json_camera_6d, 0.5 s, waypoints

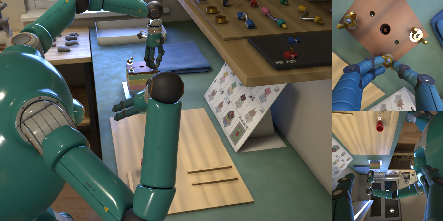R -57 -6 1062, -24 17 95, -95 18 -27, 126, tips 0 -75 146, 12 74 147, -12 74 147. L -47 -197 1741, 0 85 52, 56 -43 71, 14, tips 0 17 145, 12 -14 146, -12 -13 146. Base. Camera 877, 0 -86 -52
{"right": {"position": [-0.057, -0.006, 1.062], "rotation": [0.215, 0.969, -0.121, -0.946, 0.176, -0.273], "gripper": 0.126, "thumb": [0.000, -0.075, 0.146], "index": [0.012, 0.074, 0.147], "middle": [-0.012, 0.074, 0.147]}, "left": {"position": [-0.047, -0.197, 1.741], "rotation": [-0.828, -0.290, 0.479, 0.560, -0.431, 0.707], "gripper": 0.014, "thumb": [0.000, 0.017, 0.145], "index": [0.012, -0.014, 0.146], "middle": [-0.012, -0.013, 0.146]}, "base": [0.000, 0.000, 0.000]}

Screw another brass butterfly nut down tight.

{"right": {"position": [-0.057, -0.006, 1.062], "rotation": [0.216, 0.969, -0.121, -0.946, 0.176, -0.273], "gripper": 0.126, "thumb": [0.000, -0.075, 0.146], "index": [0.012, 0.074, 0.147], "middle": [-0.012, 0.074, 0.147]}, "left": {"position": [-0.050, -0.195, 1.739], "rotation": [-0.106, -0.510, 0.854, 0.994, -0.056, 0.091], "gripper": 0.013, "thumb": [0.000, 0.016, 0.145], "index": [0.012, -0.013, 0.146], "middle": [-0.012, -0.013, 0.146]}, "base": [0.000, 0.000, 0.000]}
